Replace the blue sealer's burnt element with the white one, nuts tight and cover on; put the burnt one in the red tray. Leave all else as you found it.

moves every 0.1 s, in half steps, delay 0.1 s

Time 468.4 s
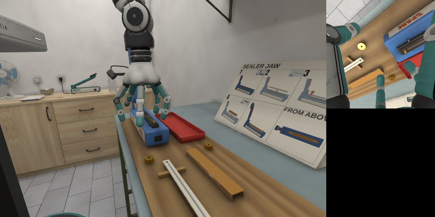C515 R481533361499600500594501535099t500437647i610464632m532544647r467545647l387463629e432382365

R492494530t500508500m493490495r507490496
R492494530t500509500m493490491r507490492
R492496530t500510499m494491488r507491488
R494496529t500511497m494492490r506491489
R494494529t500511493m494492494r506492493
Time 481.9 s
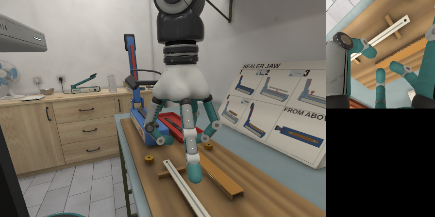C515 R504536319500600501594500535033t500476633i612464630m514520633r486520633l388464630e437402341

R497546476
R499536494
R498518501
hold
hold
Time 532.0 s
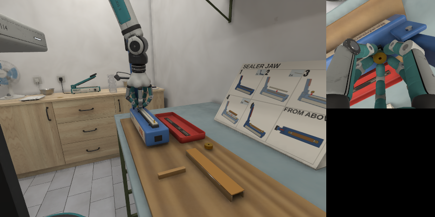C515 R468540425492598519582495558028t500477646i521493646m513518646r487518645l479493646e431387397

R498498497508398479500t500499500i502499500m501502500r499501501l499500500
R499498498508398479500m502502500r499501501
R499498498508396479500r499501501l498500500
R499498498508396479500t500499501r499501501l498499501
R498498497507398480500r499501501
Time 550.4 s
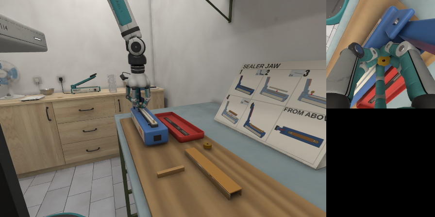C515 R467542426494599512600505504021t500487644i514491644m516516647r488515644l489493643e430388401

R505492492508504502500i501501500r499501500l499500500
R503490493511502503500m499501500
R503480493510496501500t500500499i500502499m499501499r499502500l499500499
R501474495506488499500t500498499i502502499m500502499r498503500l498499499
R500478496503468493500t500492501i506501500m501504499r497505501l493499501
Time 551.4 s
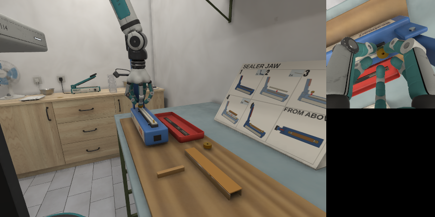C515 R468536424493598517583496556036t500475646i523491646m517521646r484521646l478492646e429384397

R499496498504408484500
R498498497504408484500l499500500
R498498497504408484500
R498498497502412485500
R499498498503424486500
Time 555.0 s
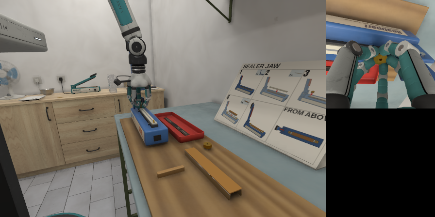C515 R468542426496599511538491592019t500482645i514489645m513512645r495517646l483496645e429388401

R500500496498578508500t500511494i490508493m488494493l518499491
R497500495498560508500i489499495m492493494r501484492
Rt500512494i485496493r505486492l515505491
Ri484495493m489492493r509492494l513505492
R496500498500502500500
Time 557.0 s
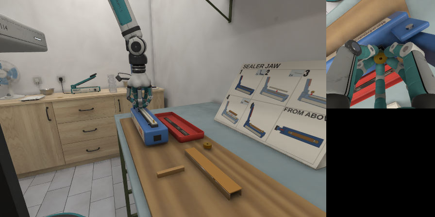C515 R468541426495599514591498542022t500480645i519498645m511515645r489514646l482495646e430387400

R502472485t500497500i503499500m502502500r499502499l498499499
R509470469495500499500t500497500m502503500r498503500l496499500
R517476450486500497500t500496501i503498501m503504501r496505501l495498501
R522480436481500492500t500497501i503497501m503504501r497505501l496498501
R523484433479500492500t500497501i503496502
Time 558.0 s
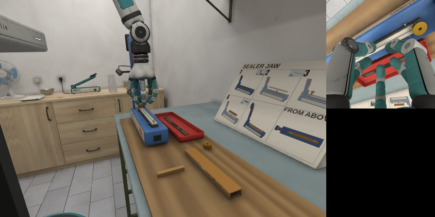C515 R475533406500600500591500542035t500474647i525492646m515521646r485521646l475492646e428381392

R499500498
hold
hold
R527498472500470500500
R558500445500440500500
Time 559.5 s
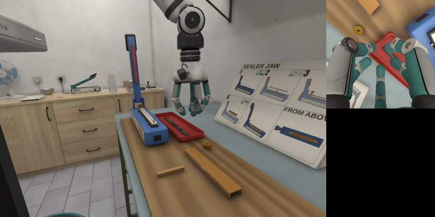C515 R519534368500600500466500594036t500474647i525492646m515521646r485521646l475492646e443403369

R544550460501418497500
R521570480499428498500
R504574495499440498500
R497558502499460498500
R497532502501480497500
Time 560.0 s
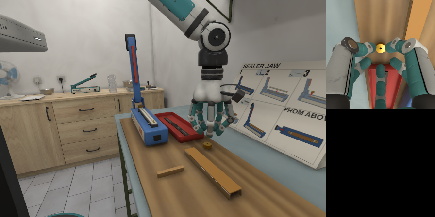C515 R529549358499600500413499549036t500474647i525492646m515521646r485521646l475492646e448425364

R497514502501492497500
hold
hold
hold
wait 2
R498496501
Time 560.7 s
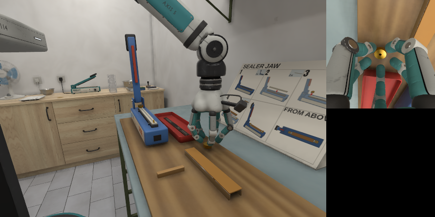C515 R529554358501600501409500541036t500474647i525492646m515521646r485521646l475492646e448429364

hold
hold
hold
R498506504t500498500i501499500m501501500r499502500l499499500
R495516508498500501500
R494520506
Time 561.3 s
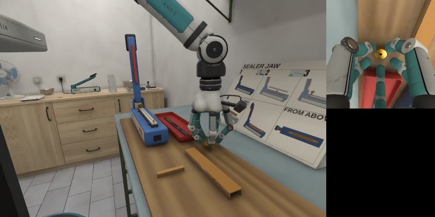C515 R529554359501600500409500541037t500473647i525492646m515522646r484521646l475492646e448429364

R495520503l499500500
R497516499
R498512501
R497506499
hold
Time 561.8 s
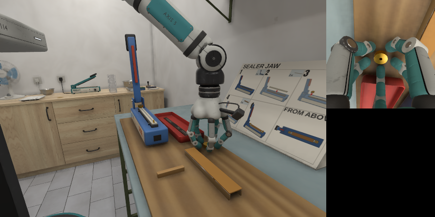C515 R529559360500600500409500541039t500472647i526491646m516522646r484523646l474491646e448434365

hold
Rt500502500i499501500m500499500r500499500l501501500
Rt500505500i495502500m498496500r503496500l505502500
Rt500509500i492503500m495493500r505493500l508503500
R498498501t500505500i495501500m494492500r506492500l505501500
Rt500505500i495502500m497496500r503496500l505501500
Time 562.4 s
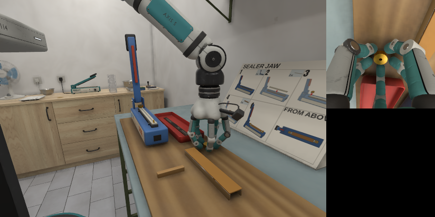C515 R529559360500600500409500541029t500478647i521493647m513518647r487518647l479493647e448434365

Rt500501500i499500500m499499500r500499500l501500500
Rt500505498i494502497m497496497r503496497l506502497
Rt500508496i489504494m494492494r506492494l511504494
R497496499t500506497i492503496m496494496r505494496l508503496
R497484499t500506497i492502496m496494496r505494496l508503496
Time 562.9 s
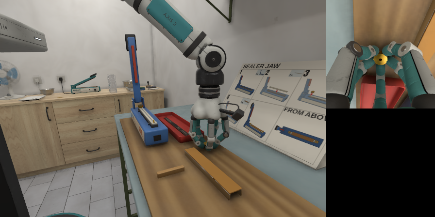C515 R529559360500600500409500541021t500482646i518494646m511515646r489515646l482494646e448434365

R499472498t500506497i491502496m495493496r505493496
R499472498l508503496
R497478499t500507497l509503496
R497486499i491503495r505492496
Rt500507496m495492495l509503495
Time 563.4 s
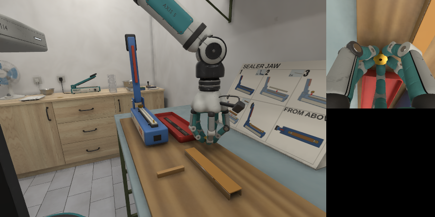C515 R529554360500600500409500541020t500482646i517494646m510514645r490515645l483494646e448429365

Ri490503495m494492495r505491495
R498498501t500507496l510503495
R498490501i489503494
R498454501500496500500t500508496m494491494r506491494l510504494
R496416500500490500500l511504494
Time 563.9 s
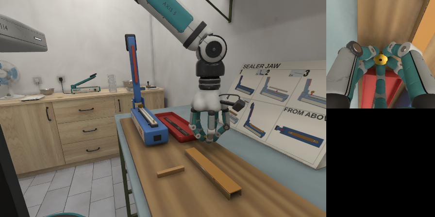C515 R529553360500600500409500541020t500482646i517495646m510515645r489515646l483494646e448428365

R481408504500488500500i488503494m494490494r507490494
R461424509501488502500t500509495i487503493r507489493l512505493
R431454518501488502500
R406478526500488500500m493490494
R390492531500490500500
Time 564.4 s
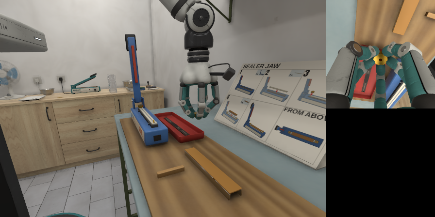C515 R518535363500600500405500530019t500482646i517495645m510514645r490514645l483494645e444405366

R387496530501490502500
R390500531501490502500
R401502529501490502500
R427506525
R452512522498496501500
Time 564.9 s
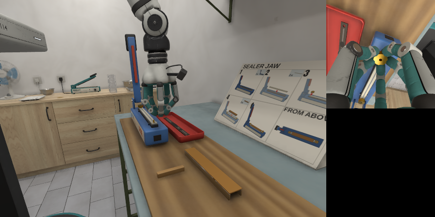C515 R493535370501600500402500522019t500482646i517495645m510514645r490514645l483494645e435387370

R476512514
R491510508501500502500
hold
hold
R499498498
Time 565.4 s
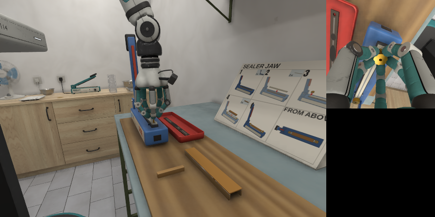C515 R486538374500600500402500521019t500482646i517495645m510514645r490514645l483494645e435387373

hold
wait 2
R497502499
R497506499
R499508498
R499506498499502498500
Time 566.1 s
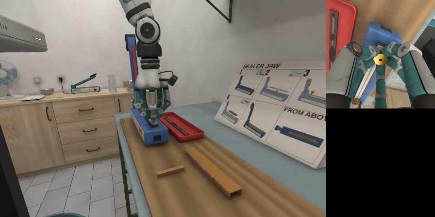C515 R486539374500600500402500521019t500482646i517495645m510514645r490514645l483494645e436387373

R499506498499516498500
R497506499500530500500
R497504499500544500500
R499502498500552500500
R499502498500560500500
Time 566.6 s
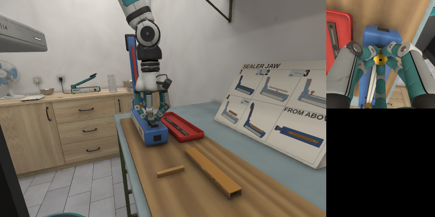C515 R486541374500600500411500545019t500482646i517495645m510514645r490514645l483494645e436389373

R499504498500564500500
R497502499500564500500
R497500499500560500500
R497502499500538500500
R497500499500514500500
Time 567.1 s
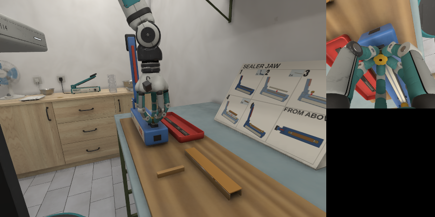C515 R487541374500600500448500585019t500482645i517495645m510514645r490515645l483495645e437389373

Rr505488493
hold
R497500499500506500500
R497500499500544500500
R497500499500584500500
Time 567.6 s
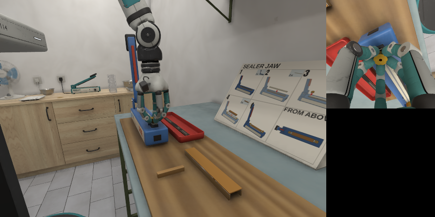C515 R487541374500600500455500589019t500482645i517495645m510514645r489514645l483495645e437389373

R499500498500602500500
R499500498500606500500
R497500499500606500500
R497500499500606500500
R497500499500608500500
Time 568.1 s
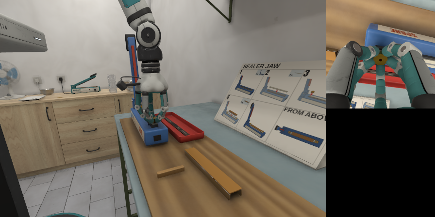C515 R487541374500600500546501589019t500482645i517495645m510514645r489514645l483495645e437390373

R497500499500608500500
R497500499500606500500
R497500499500606500500
R497500499500606500500
R497500499500608500500
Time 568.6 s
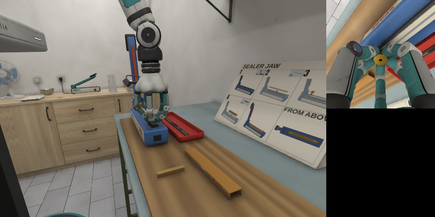C515 R487541374499600500599501510019t500482645i517495645m510514645r489514645l483495645e437390373

R497500499500608500500
R497500499499606498500
R497500499499606498500r507489493l512503493
R497500499500606500500
R499500498502606499500
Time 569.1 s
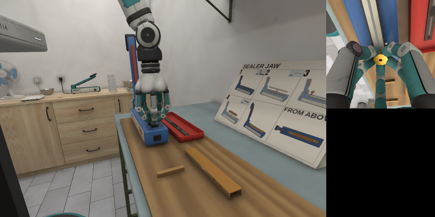C515 R487541374500600500563500422019t500482645i517495645m510514645r490515645l483495645e437389373

R497500499500608500500
R497500499500608500500
R497500499500606500500
R497500499500606500500
R497500499500606500500
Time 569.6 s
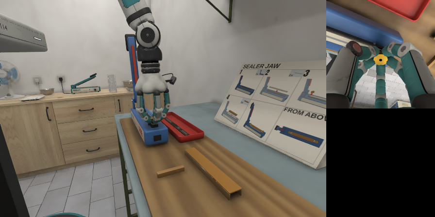C515 R486541374500600500469500405019t500482645i517495645m511514645r490515645l483495645e437390372

R497500499500606500500
R497500499500608500500
R499500498500604500500t500508496i489503495m493492495r505490495l510503495
R499498498500572500500t500503498i495501498m497497498r502496498l504501498
R497494499500526500500t500499500i501500500m501500500r500501500l500501500
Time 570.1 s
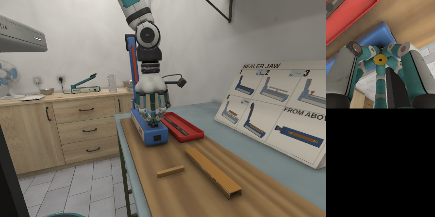C515 R487541374500600500405500470019t500482645i517495646m510514645r490515645l483494645e437390372

R497494499500470500500m501500500l499500500
R499496498500422500500m501501500r500501500
R499496498500398500500t500500499i500500499r499501500
R500498500500394500500t500498500i502499500m501502500r498502500l498500500
R500498500502394499500t500497500i503498500m502502500r498503500l497499500
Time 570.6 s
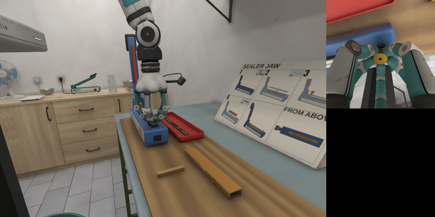C515 R486541374500600500425500434023t500480646i519495646m512515646r489516646l481494646e437389372

R499498498502394499500t500497500r499502500l497499499
R499498498500394500500m501501500r499501500l499499500
R497498499500392500500t500499500i502500500m501502500r499501500l498499500
R497498499500392500500t500498501i502500501m501502501r498502501l498499501
R499498498502394499500m501502501
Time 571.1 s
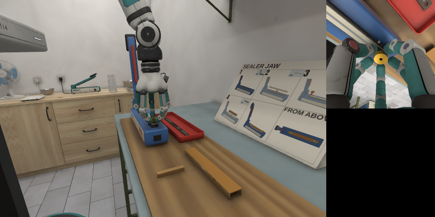C515 R486541374499600500524500403030t500477646i522493646m514518646r487519645l478493645e437389373

R500498500502394499500i501499501m501502501l498500501
R499498498500394500500
R499498498500392500500
R499498498500392500500
R497500499500394500500
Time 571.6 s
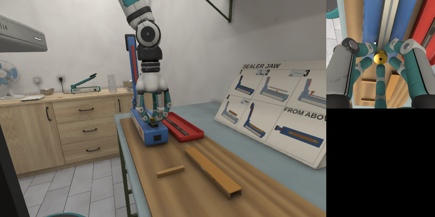C515 R487541374499600500594501467033t500475647i524492647m515520647r486520646l476493646e437389372

R497500499500394500500
R497498499500394500500
R499498498500394500500
R500498500500394500500
R500498500500394500500
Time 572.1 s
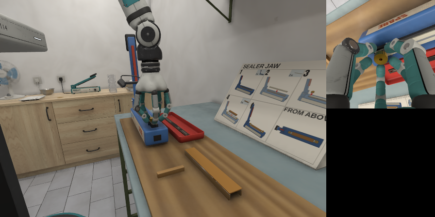C515 R486541374500600500580501560033t500475647i524492647m515520647r486520646l476493646e437389373

R497498499500392500500
R497498499500392500500
R497498499500394500500
R499498498502394499500
R499498498502394499500
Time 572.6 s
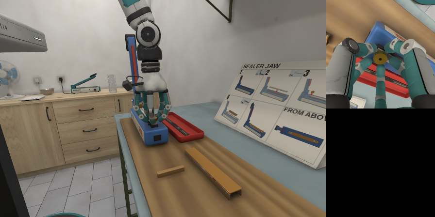C515 R486541374500600500493500600033t500475647i524492647m515520647r486520646l476493646e437389373

R499498498500394500500
R497498499500392500500
R497498499500392500500t500503500i496502500m498497500r502498500l503501500
R499498498500394500500t500505500i495502500m497496500r502496500l504501500
R499500498500414500500t500505500i495502500m497496500l504501500
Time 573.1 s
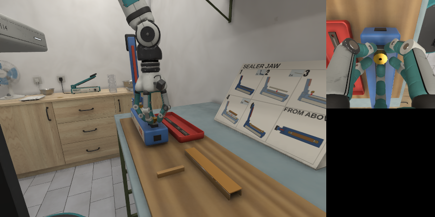C515 R486541374500600500413500548031t500477647i522493647m514519647r486519646l477493646e437389373

R497500499500454500500t500505500i495502500m496495500r503496500l505501500
R497500499r503497500l504501500
Rt500503498i495502497m497496497r503497498l504501498
Rt500506496i490503494m495493494r505493495l508503495
Rt500507496i489503494m494492494r505492495l509503495
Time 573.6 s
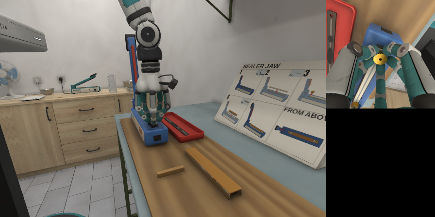C515 R486541374500600500402500520021t500481647i518494647m511515647r489515646l482494646e437389373

hold
R499498498502520499500m495493496
R500498500502562499500
R498498501500594500500
R498498501500606500500t500507497i489503494m494492495r505491495l510503495
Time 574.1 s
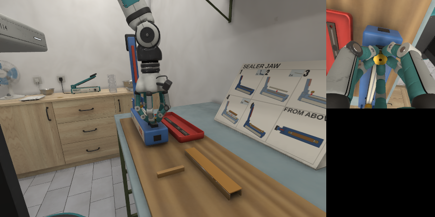C515 R486541374500600500413500548020t500482646i517495646m511514646r490515646l482494646e437389372

R499498498500606500500t500509496i487504493m493490494r506490494l512503494
R499498498500606500500t500509495i486504492m492490493r506489493l512504493
R499498498500606500500t500509495
R497498499500608500500
R499496498500608500500l512503493
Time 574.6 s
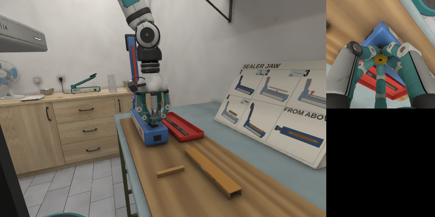C515 R486541374500600500492500600019t500482646i517495646m510514646r490515645l483495645e437389372

R499496498500606500500
R499498498500606500500
R499496498500608500500
R499496498500608500500
R499498498500606500500
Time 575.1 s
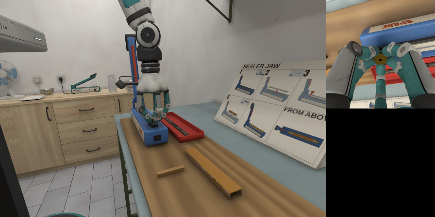C515 R487541374500600500579500561019t500482646i517495646m510514646r490515645l483494645e437389373

R499496498500606500500
R497496499500608500500
R497496499500608500500
R497496499500606500500
R499496498500606500500
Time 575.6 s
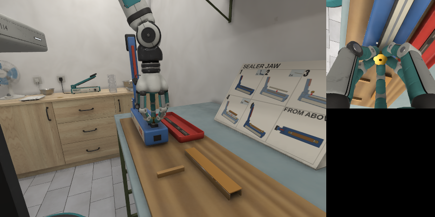C515 R487541374499600500594501467019t500482646i517495646m510514646r490515645l483494645e437390373

R497496499500606500500
R497496499499608498500
R497496499499608498500
R497496499502606499500
R497496499502606499500
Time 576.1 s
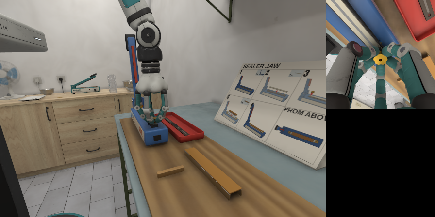C515 R487541374500600500524500403019t500482646i517495646m510514646r490515645l483494645e437389373

R497496499500606500500
R497496499500606500500
R497496499500608500500
R497496499500608500500i486504492m493490494r505488493
R497496499500606500500
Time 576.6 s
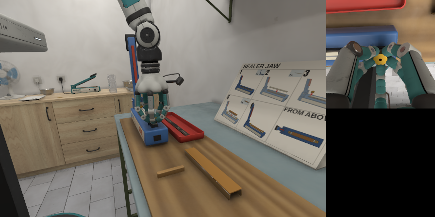C515 R487541374500600500432500427019t500482646i517495646m510514646r490515645l483494645e437389372

R497496499500600500500t500507496i489503494m495492495r504491495l509503495
R497496499500564500500t500502499i496501499m498497499r502497499l503501499
Rt500499500i501500500m500501500r500501500l500501500
Rm500501500l499500500
R498496501i501500499m500501499
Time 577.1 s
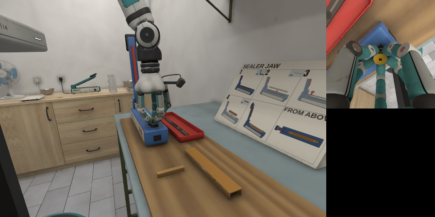C515 R486541374500600500403500476021t500481646i518494647m511514646r489515646l482494646e437389372

Rt500500499m500501499r499501499l499500499
Rt500497500i502499500m502502500r498503500l497499500
R499498498t500496500i503499500m503503500r497503500
Rm502503500r498502500l498499500
Ri503499500r499501500l499499500
R499498498500494500500t500499500r499501500l498499500
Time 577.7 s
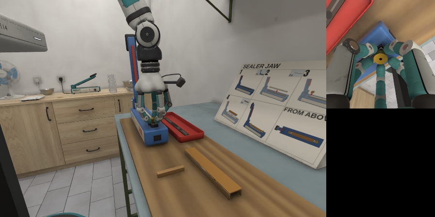C515 R486541374500600500403500475030t500477646i522493646m514518646r487519645l479493646e437389373

R499498498500456500500t500499500m501502501r499501501l498499501
R497498499500416500500r499501501
R497498499500398500500r499501501l499500501
R499498498500394500500
R499498498500394500500
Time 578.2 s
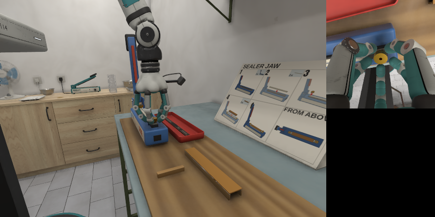C515 R486541374500600500434500425033t500476646i523493647m514520646r486520646l476492647e437389373

R497498499500394500500
R497498499500392500500
R499498498500392500500
R499498498500394500500
R499500498501394502500
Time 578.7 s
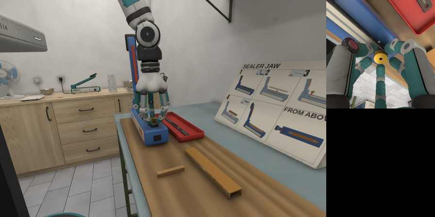C515 R486541374500600500528500404033t500475646i523493647m515520647r486520646l476492647e437389373

R498498501501394502500
R500498500502394499500
R499498498502392499500
R498498497500392500500
R497498499500394500500
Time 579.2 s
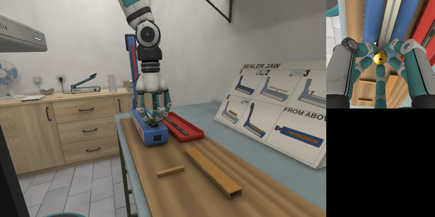C515 R487541374500600500596500471033t500475646i523493647m515520647r486520646l476492647e437389372

R498498501500394500500
R498498501500394500500
R499498498500394500500
R499500498500394500500
R499500498500392500500
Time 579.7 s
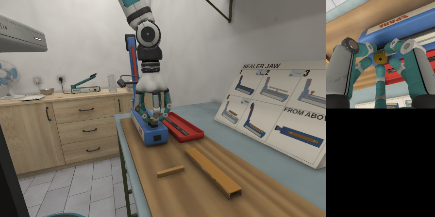C515 R487541374499600500577500563033t500475646i523493647m515520647r486520646l476492647e437389373

R497498499500392500500
R497498499500394500500
R497498499500394500500
R499498498502394499500
R499498498502394499500
